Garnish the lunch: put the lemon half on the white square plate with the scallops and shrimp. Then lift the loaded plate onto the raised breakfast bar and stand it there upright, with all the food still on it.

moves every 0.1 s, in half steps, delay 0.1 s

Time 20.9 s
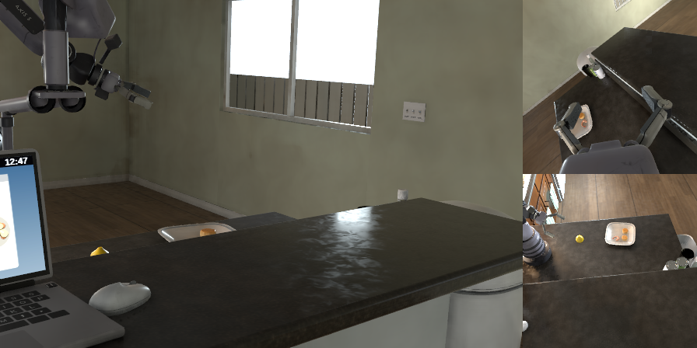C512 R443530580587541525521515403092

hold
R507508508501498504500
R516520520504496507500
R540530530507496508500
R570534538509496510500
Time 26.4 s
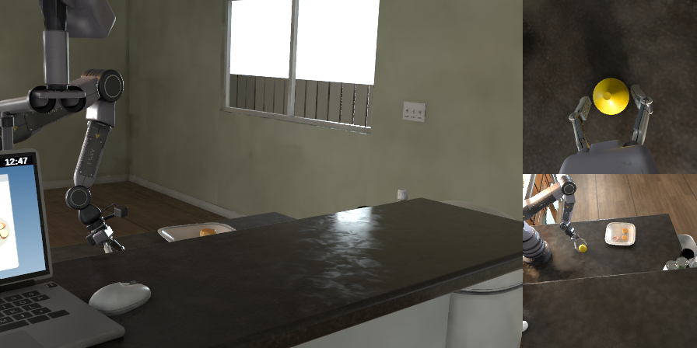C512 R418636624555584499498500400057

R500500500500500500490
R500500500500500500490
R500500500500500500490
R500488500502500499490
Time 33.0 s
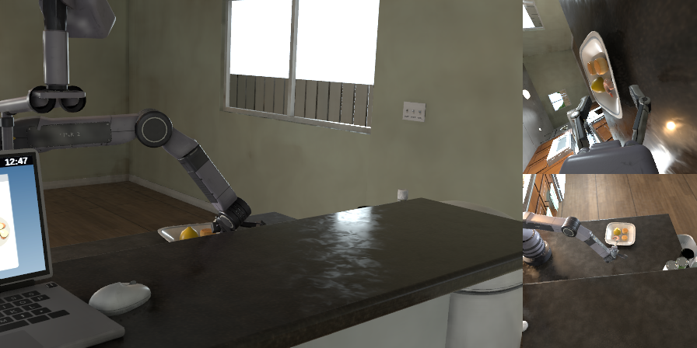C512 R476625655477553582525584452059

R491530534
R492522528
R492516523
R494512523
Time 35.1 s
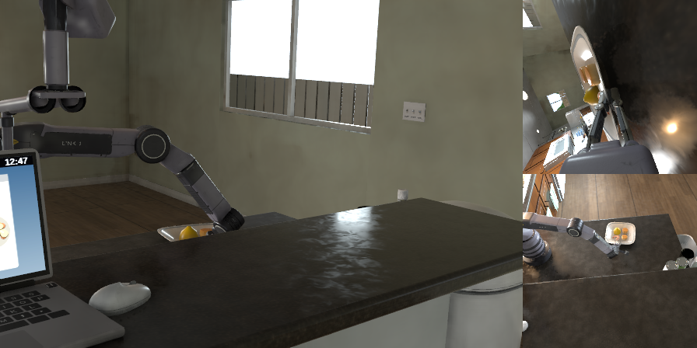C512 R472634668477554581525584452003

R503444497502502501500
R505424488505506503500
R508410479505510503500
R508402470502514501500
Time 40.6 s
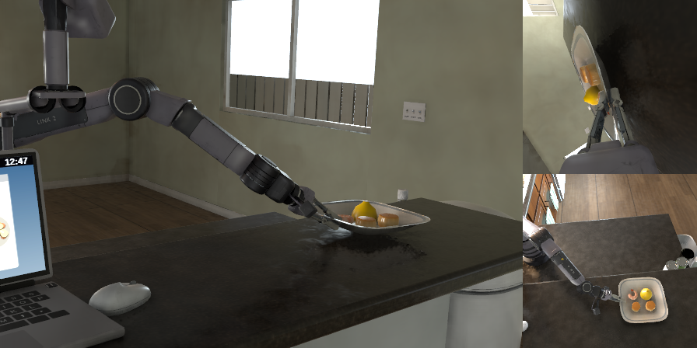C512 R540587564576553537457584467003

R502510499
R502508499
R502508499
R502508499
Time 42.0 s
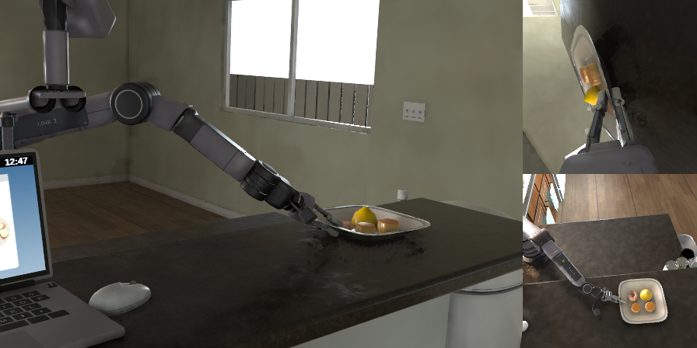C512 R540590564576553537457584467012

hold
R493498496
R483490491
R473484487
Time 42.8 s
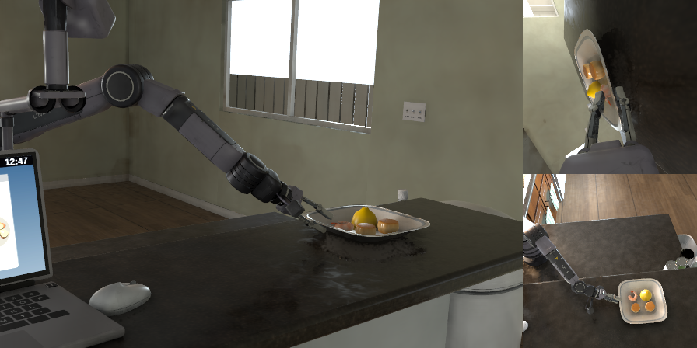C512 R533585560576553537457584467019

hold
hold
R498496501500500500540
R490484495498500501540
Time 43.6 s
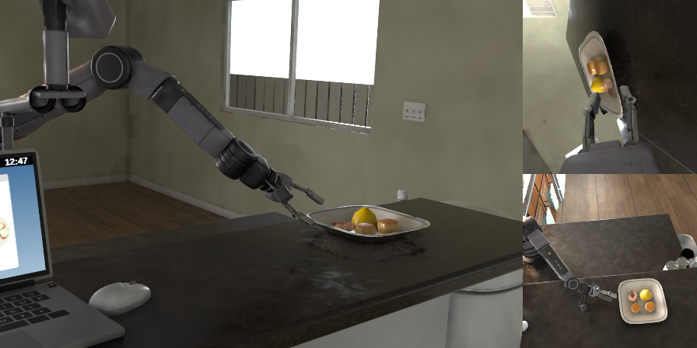C512 R527578557575555536455583466038

R459438481496498507540
R468452485497498505536
R478466490497500505500
R488482495
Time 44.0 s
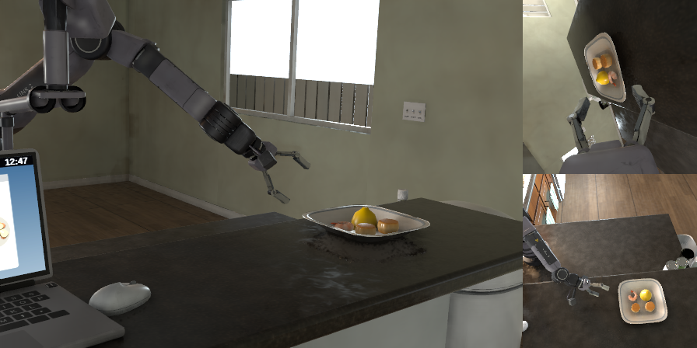C512 R518564553572560535451579463074

hold
hold
hold
hold
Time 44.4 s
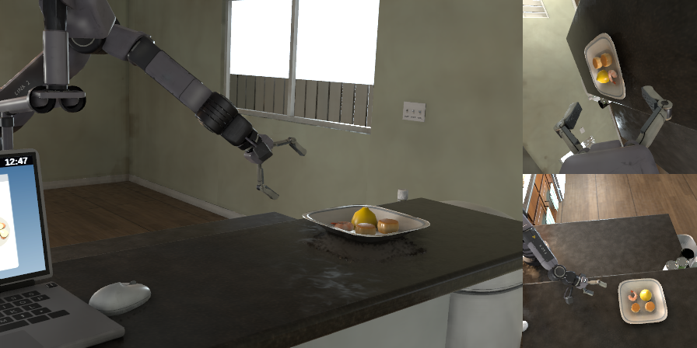C512 R517562552571562534450578463092

hold
hold
hold
hold
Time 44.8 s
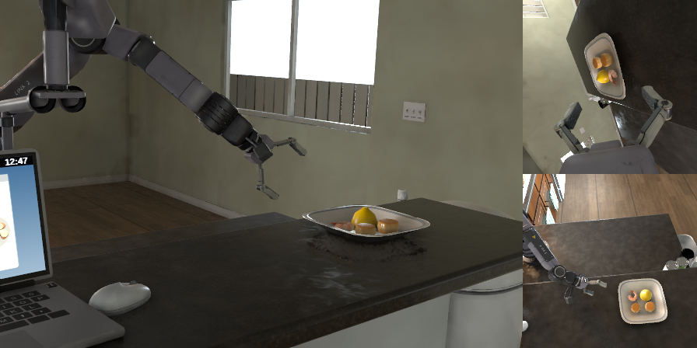C512 R517562552571562534450578463092

hold
hold
hold
hold
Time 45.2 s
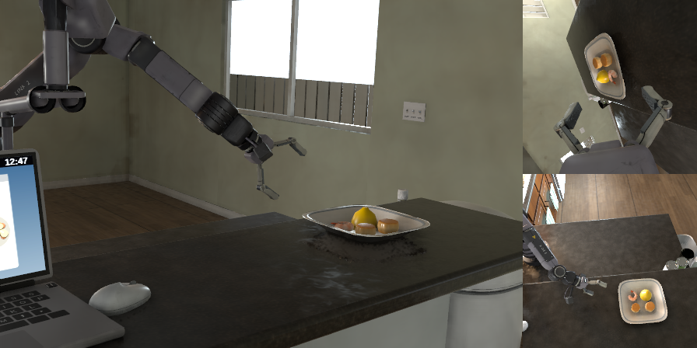C512 R517562552571562534450578463092

done
